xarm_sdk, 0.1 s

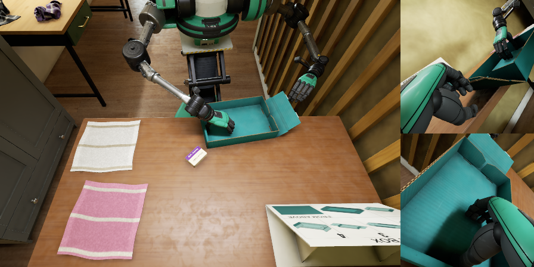R 548 -41 16, 0 2 -100, 1 100 2, 76, tips 15 -1 122, 21 89 125, 4 90 125, -13 90 121, -27 92 108. L 471 324 69, 42 -52 -74, -48 56 -67, 25, tips 15 -27 124, 21 -67 126, 4 -67 125, -12 -67 121, -27 -69 110. Base. Camera 1051 -212 774, -54 9 -84, 17 99 0
right.set_servo_cartesian([548.1, -40.6, 16.5, 178.7, 0.2, 179.5])
right.set_gripper_position(669)
right.move_thumb(14.7, -1.1, 121.9)
right.move_index(21.1, 89.3, 124.9)
right.move_middle(3.8, 89.5, 125.3)
right.move_ring(-12.9, 89.7, 121.5)
right.move_little(-27.3, 91.6, 108.3)
left.set_servo_cartesian([471.4, 324.4, 68.6, -137.9, -0.8, -140.0])
left.set_gripper_position(222)
left.move_thumb(15.2, -26.8, 124.3)
left.move_index(20.9, -66.6, 125.7)
left.move_middle(4.1, -67.1, 125.4)
left.move_ring(-12.2, -67.0, 121.3)
left.move_little(-27.1, -69.1, 109.5)
base.move(0.0, 0.0, 0.0)

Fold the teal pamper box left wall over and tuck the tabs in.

right.set_servo_cartesian([546.5, -45.4, 3.3, 180.5, -0.7, 179.7])
right.set_gripper_position(736)
right.move_thumb(14.0, -6.5, 120.6)
right.move_index(21.1, 89.3, 124.8)
right.move_middle(4.1, 93.5, 127.3)
right.move_ring(-12.8, 90.4, 121.4)
right.move_little(-27.3, 92.3, 108.5)
left.set_servo_cartesian([476.5, 314.9, 63.2, -137.9, -0.8, -141.0])
left.set_gripper_position(220)
left.move_thumb(15.3, -26.5, 124.3)
left.move_index(20.9, -66.5, 125.7)
left.move_middle(4.2, -66.4, 125.6)
left.move_ring(-12.3, -67.0, 121.4)
left.move_little(-27.1, -69.6, 109.5)
base.move(0.1, 0.1, 0.0)
